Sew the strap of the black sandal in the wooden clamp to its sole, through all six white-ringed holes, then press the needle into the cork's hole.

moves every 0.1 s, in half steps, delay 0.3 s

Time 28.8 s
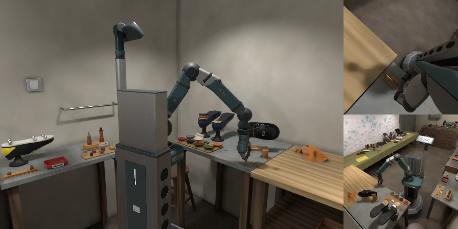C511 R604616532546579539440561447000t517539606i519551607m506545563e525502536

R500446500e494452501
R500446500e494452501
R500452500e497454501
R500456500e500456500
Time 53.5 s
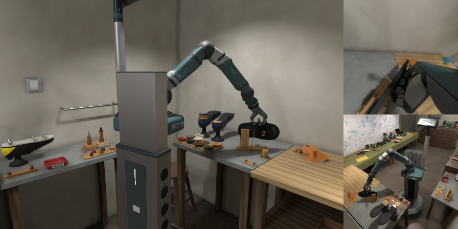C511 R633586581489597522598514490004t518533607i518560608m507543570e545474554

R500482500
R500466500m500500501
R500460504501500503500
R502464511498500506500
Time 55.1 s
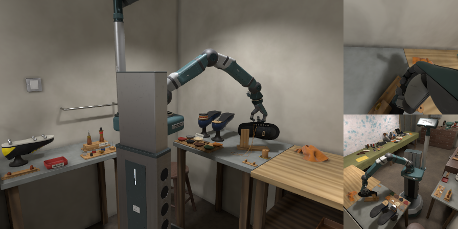C511 R635586594465592516593537494005t518532607i518561608m507544574e552484561

hold
R500500500t500501500i500498500
Rt500505500i501495500
Ri501494500
Ri501494500
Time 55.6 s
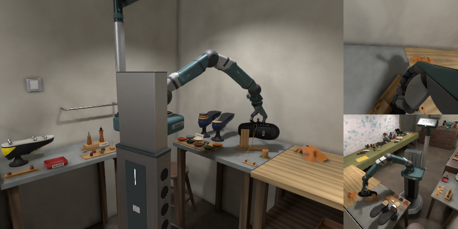C511 R635588593465592516593536494005t518533607i518561608m507544574e553485561

Ri500494500
Ri500495499
Rt500502499i500497499
Rt500499499
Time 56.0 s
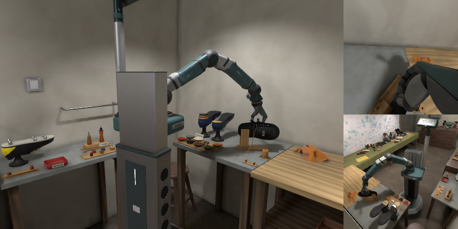C511 R635588593465592516593536494000t518537607i519554609m507544574e553485561

Rt500501498i500497498m500500499
Rt501502498i501496498m500500497
hold
R501498503t501504498i501496498m500500497
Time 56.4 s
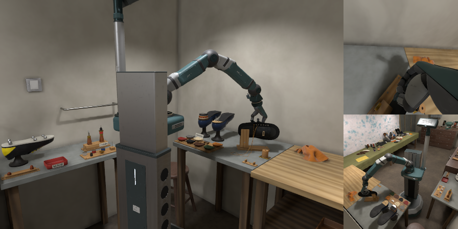C511 R635588593465592516593536494000t518537606i519551608m507544574e553485561

R503494507t500504499i500497499m500500497
R504494517m500500497
R504496527m500500497
R506498532i501497498m500500497
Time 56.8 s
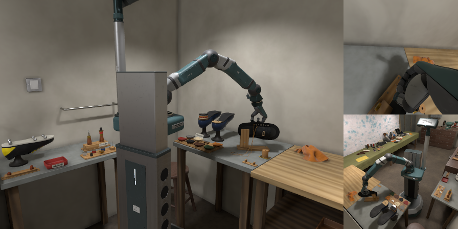C511 R635587594465592516593536494000t518538606i520550607m507544570e553485561

R507498533503500499500
R507496526503500495500
R503494518505500489500
R500490514507502481500
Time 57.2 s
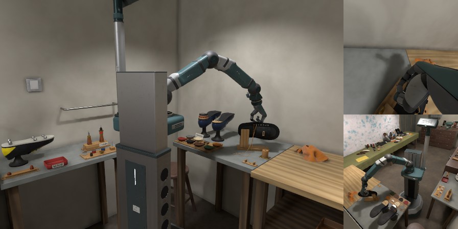C511 R636586600465592516593537494000t518538606i520550608m507544566e553487563

R500488514511504476500
R500486514513504473500
R500486514513502473500
R499488513511502476500t500505498i500496497m500501499
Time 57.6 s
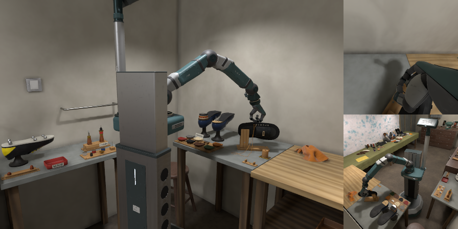C511 R637585603476595522596526495000t518538606i520550608m507544566e550483564

R501492510509502482500
R501496506m500501498
R501498503502500497500
hold
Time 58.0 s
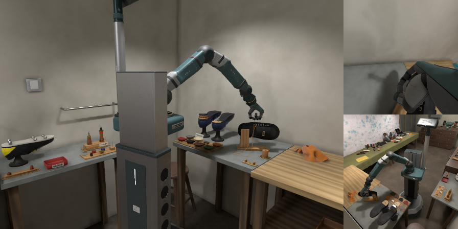C511 R638583606492595530599510494000t518538606i519550608m507545565e547478563

hold
hold
hold
hold
hold
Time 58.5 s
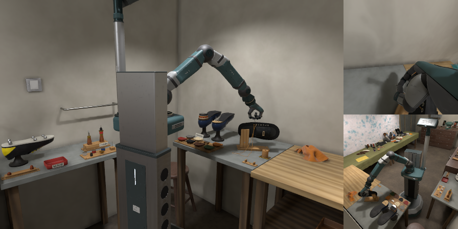C511 R638582606494595531599508494000t518538606i519550608m507545564e546478563

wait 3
R504504498497500505500
R508508495494500513500
R512512493491498521500
R513514491488498526500
R513514491488498526500
R511512490490500522500
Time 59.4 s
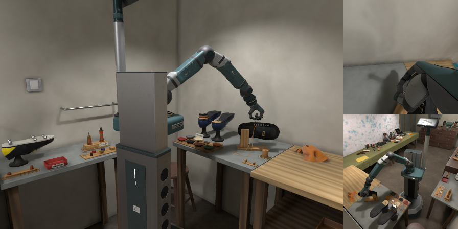C511 R639584606486595527599516494000t518538606i519550608m507545564e549481564

R506508490494500513500
R501504487497500505500
R499500487
R499500487
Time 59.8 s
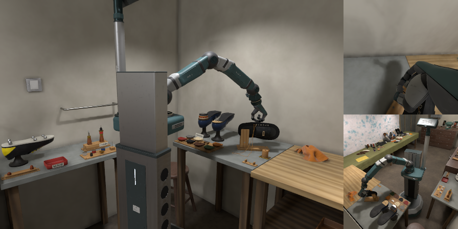C511 R641586603471594520595531493000t518538606i519550608m507545564e554488564

R498500492
hold
R498500499499500502500
R500500500
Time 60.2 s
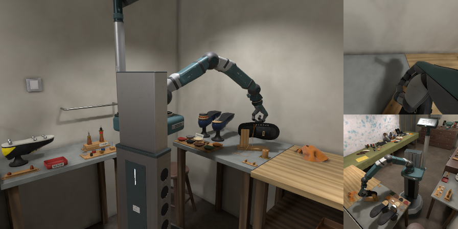C511 R640586601471594520595531493000t518538606i519550608m507545564e554488563

hold
hold
R497500491499498502500
R494500480496496502500
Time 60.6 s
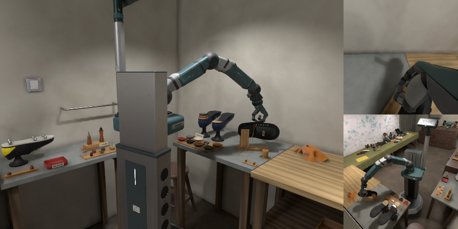C511 R640586601470593519595531493000t518538606i519550608m507545564e554488563

R493500470496496507500
R494500468494498510500
R496502469495500511500
R497502472496500509500
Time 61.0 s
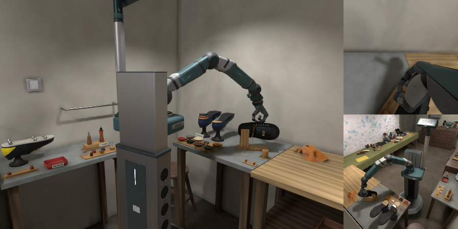C511 R639586597468593517594533494000t518538606i519550608m507545564e554487562

R496500481
hold
R499500497499500502500
hold
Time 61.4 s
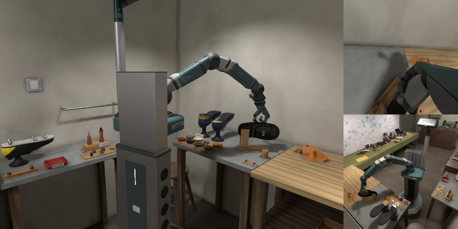C511 R638587592462592514592539493000t518538606i519550608m507545564e555488560

hold
hold
hold
Rt501503499i501496498m500500499
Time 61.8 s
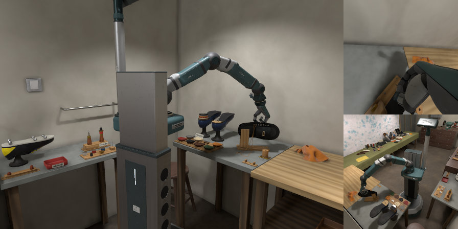C511 R638587592462591514592540493000t518538606i519550608m507545564e555488560

Rt500501499i500499499m500500499
Rt500499500i500501500m500500501
Rt500497500i499503500m500500501
Rt500494501i499505500
Rt500494501i499510500m500501503
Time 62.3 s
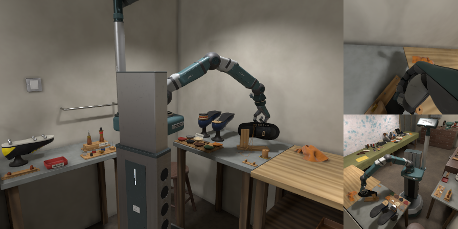C511 R638587592462591514592540493000t518538606i519550608m507545563e555488560

Rt500497500m500499507
Rm499499505
R500496500m499497507
R501482503m499499506
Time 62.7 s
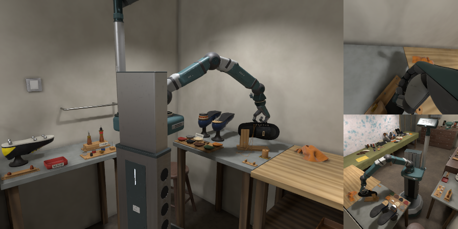C511 R638587592462591514592540493004t518532607i518558608m507545565e555488560

R501468503m500500503
R500460500501500498500m500501501
R497462493502500494500
R495474478504502486500
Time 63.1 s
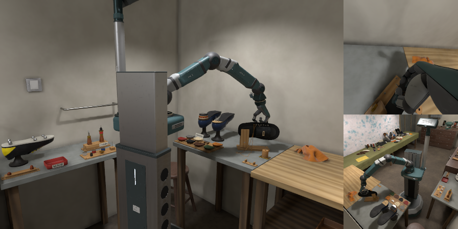C511 R638585592462591514592540493004t518532606i518562608m506542574e554487560

R490486463504504479500
R487494449506504473500
R487498446505504470500
R489506457503504476500
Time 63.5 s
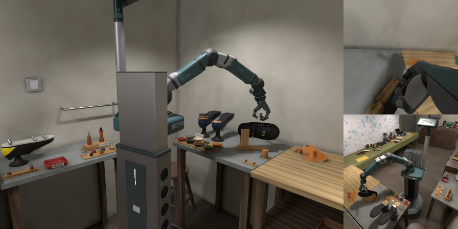C511 R638578589468593516594533493005t518532606i518562608m506543574e550480557

R493516470502502482500
R496530483
R500540493
R500540500
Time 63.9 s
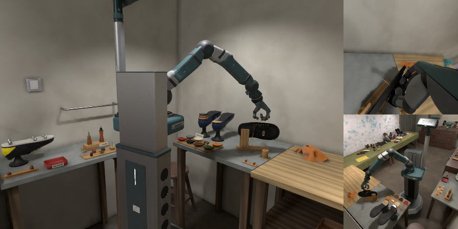C511 R636579580486597520598516491005t518532606i518562608m506543574e544473553

R500530500
R498516499
hold
R500502500
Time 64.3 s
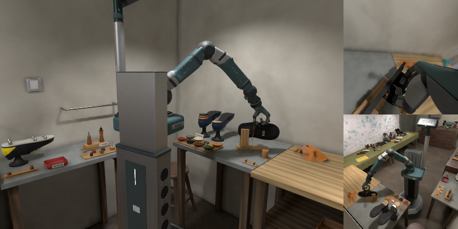C511 R636586579488597520599514491005t518532606i518562608m506543574e547476553

hold
hold
hold
R503498499t500505500i501495500
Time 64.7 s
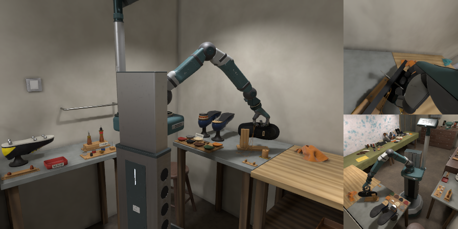C511 R636587579488597520599513491005t518532606i518562608m506543574e547476553

R503498499498498499500
Ri500495500
Ri500495500
Ri500495500
Rt500497500i500499500
Rt500500499i501497498m500500499
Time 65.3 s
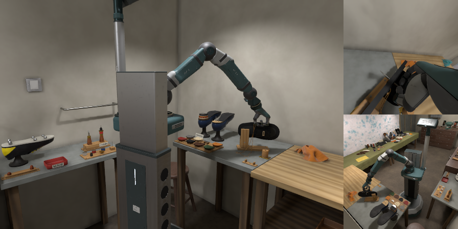C511 R637587578489597519599513492000t518537606i519556608m506543574e547476553

Rt500504498i501495497m500500497
hold
Rm500500497
Ri500497499m500500497
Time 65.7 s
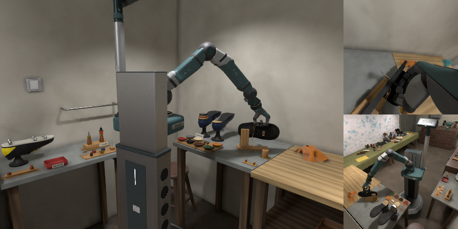C511 R637587578489597519599513492000t518537606i519553607m506543573e547476553

Rm500500497
R499498494t501503498i501496498m500500497
R496496488m500500497
R495496475497500501500m500500497
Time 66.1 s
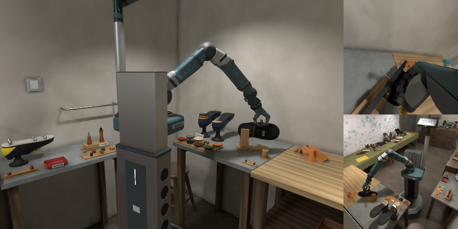C511 R637587578489597519599513492000t518538606i519551607m506543569e547476553

R492496464496500500500
R492496457496500500500t500504499m500501498
R492494457496500500500
R490492456495500504500
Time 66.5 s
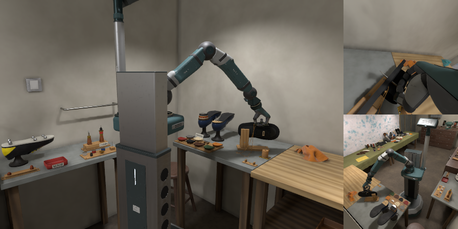C511 R636587575489598518599513492000t518538606i520551607m506543565e547475551

R492490457494500506500t500504498m500501499
R493490460496500507500
R494490465497500505500
R497494479498500503500
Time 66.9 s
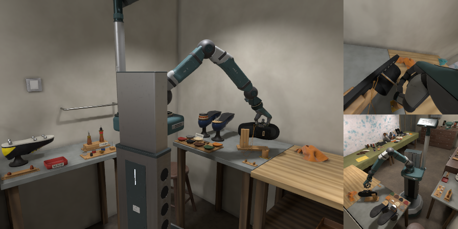C511 R634585566487598515599514492000t518538606i520551608m506544564e545473548

hold
hold
hold
hold
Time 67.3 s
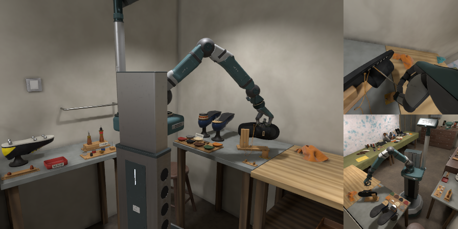C511 R633584560485598513598516491000t518538606i520551608m506545563e544472546

R500498500
hold
hold
hold
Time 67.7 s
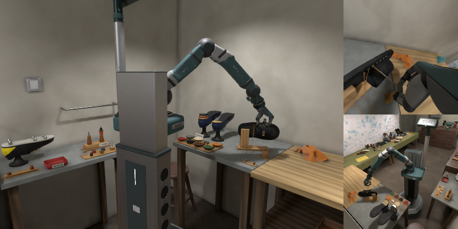C511 R633584560485598513598517491000t518538606i520551608m506545563e544472546

hold
hold
hold
hold
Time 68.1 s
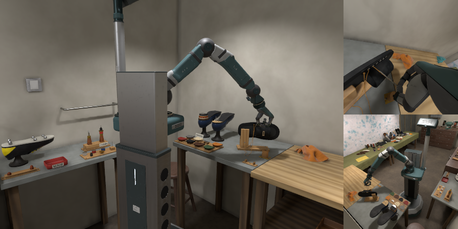C511 R633584560485598513598517491000t518538606i520551608m506545563e544472546

hold
hold
hold
R499500497
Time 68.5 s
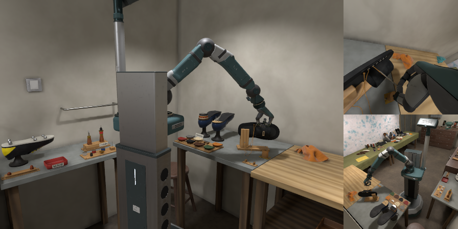C511 R633584560485598513598517491000t518538606i520551608m506545563e544472546

R496494483497500501500t500505498i500495497
R494486465
R487476442494500501500i501495497
R483470423493502503500
R481464407492502505500
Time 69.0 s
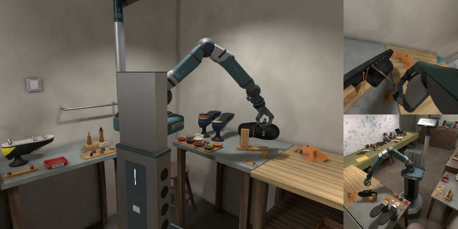C511 R633583558484598512598517491000t518539606i519551608m506545563e543471545

R481462400492502505500
R480462397492502505500
R480460394492502505500
R480460394491502506500
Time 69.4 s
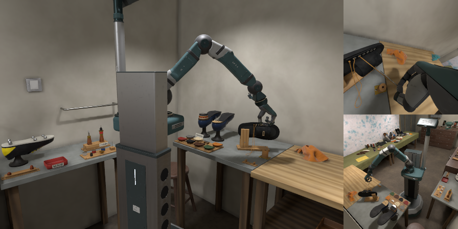C511 R630577542483598507598518489000t518539606i519551608m506545563e539467538

R479462396491502506500
R480462397491502506500
R480460394491502506500
R480462394491502506500
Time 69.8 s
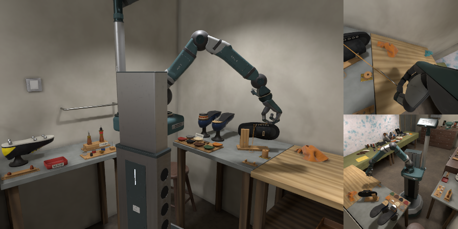C511 R626569521479598502597521486000t518539606i519551608m506545563e534464532

R480462394492502505500
R479462396491502506500
R479460396493500507500
R480460394493500507500
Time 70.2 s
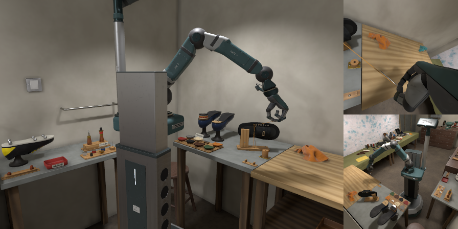C511 R622561500476597497596523484000t518539606i519551608m506545563e531463525

R480462394494502506500
R479462396494502506500
R479462396496502507500
R479462396496502507500
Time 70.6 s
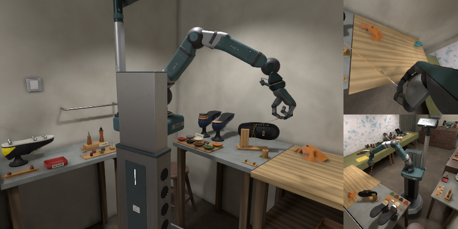C511 R618553479472596493595527482000t518539606i519551608m506545563e530464519

R480464394496502507500
R479462399496500507500
R481464404496500507500
R483470423
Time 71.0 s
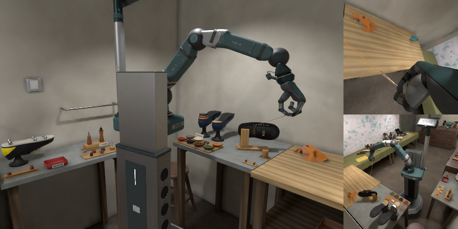C511 R615545458468594491593530480000t518539606i519551608m506545563e531468511

R487476439498502503500
R490478456
R493482467497500501500
R494484472497500501500
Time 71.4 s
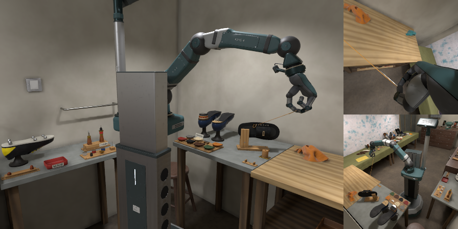C511 R611538441464593489592533479000t518539606i519551608m506545563e533474503

R493486477
R495492485
hold
R499498497
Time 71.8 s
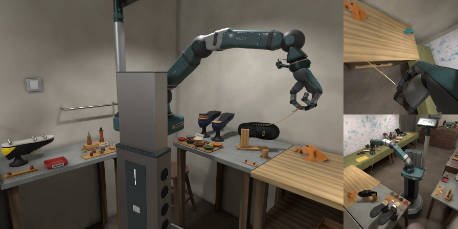C511 R610534434464592488592533479000t518539606i519551608m506545563e534477499

hold
hold
hold
R501506517
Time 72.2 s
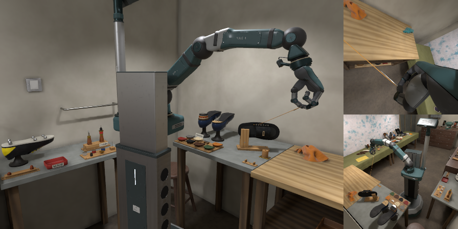C511 R610534433463592488592534479000t518539606i519551608m506545563e534477499

R505514537499502497500
R512526562502506494500
R515534583503508492500
R518542597504508491500
R520542603505508489500
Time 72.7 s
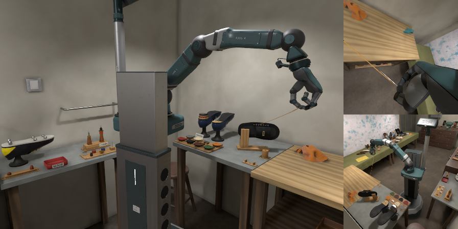C511 R610536437465593489592532478000t518539606i519551608m506545563e533473503

R519544605505508489500
R519544607505506489500
R519544607505506489500
R520544606508508488500
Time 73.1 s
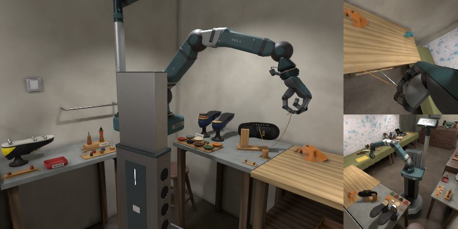C511 R614544457471595493593526473000t518539606i519551608m506545563e529466513

R520546606509508489500
R520544606509506489500
R520544606509506489500
R520544606510506488500
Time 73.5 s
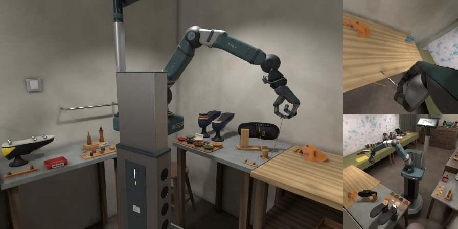C511 R617554478478598499593520470000t518539606i519551608m506545563e527462521

R520544606512506489500
R520544606512506489500
R520546606514506490500
R520546606514506490500
